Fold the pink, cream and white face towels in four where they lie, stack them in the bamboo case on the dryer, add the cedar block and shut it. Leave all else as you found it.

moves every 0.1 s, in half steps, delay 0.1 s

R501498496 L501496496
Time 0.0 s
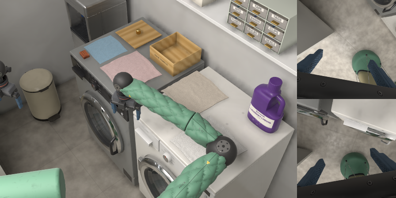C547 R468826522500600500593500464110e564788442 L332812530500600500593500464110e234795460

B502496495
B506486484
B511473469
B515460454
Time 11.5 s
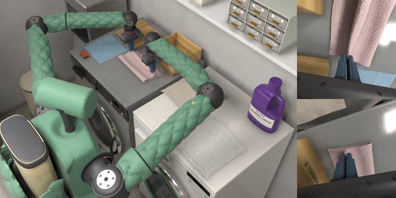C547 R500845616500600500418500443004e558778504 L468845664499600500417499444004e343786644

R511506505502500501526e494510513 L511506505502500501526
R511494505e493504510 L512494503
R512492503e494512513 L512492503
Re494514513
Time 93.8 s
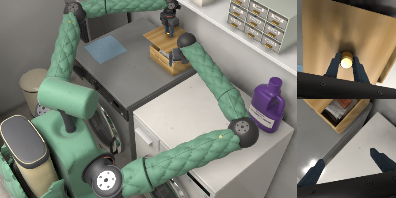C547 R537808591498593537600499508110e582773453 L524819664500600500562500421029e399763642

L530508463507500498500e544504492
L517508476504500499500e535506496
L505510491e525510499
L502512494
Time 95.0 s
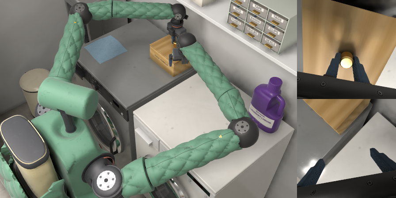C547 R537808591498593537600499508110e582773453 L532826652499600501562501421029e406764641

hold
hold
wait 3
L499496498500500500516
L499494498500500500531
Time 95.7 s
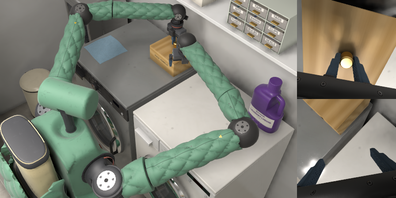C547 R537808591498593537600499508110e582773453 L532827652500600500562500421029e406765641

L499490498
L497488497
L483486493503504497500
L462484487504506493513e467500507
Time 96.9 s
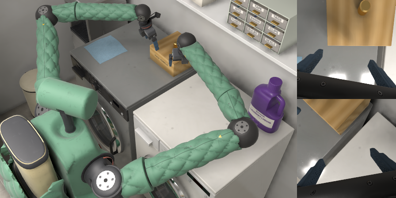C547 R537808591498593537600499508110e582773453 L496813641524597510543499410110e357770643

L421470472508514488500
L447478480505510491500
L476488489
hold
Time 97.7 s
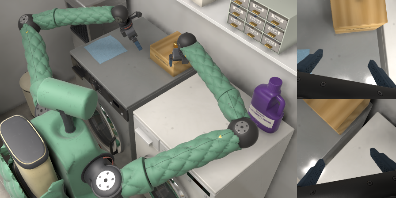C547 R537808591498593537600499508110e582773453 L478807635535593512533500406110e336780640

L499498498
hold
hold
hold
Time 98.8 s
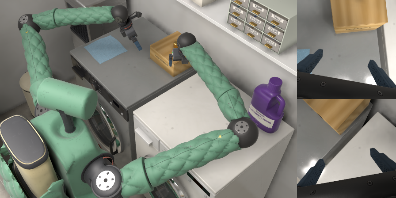C547 R537808591498593537600499508110e582773453 L478808635535593512533500406110e336780640

done
